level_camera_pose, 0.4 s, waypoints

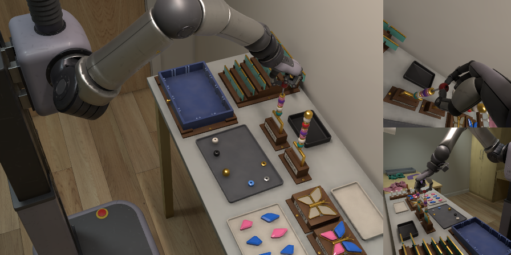R 245 883 936, 0 100 0, 100 0 6, 7, tips 14 25 91, 15 50 92, 6 38 52, -8 36 47. Base. Camera 1088, 0 75 67, 100 0 0
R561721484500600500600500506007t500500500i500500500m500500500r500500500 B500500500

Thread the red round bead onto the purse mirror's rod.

R561721484500600500600500506011t500497500i500503499
